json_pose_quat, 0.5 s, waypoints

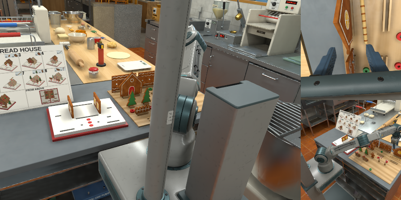R 684 -399 155, 14 -13 -98, -99 -1 -14, 54. Base. Camera -429 406 603, 75 -47 -46, -50 -86 8
{"arm": {"position": [0.684, -0.399, 0.155], "rotation": [0.005, -0.703, 0.704, -0.098], "gripper": 0.054}, "base": [0.000, 0.000, 0.000]}

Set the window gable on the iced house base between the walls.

{"arm": {"position": [0.691, -0.418, 0.112], "rotation": [0.004, -0.704, 0.703, -0.098]}}
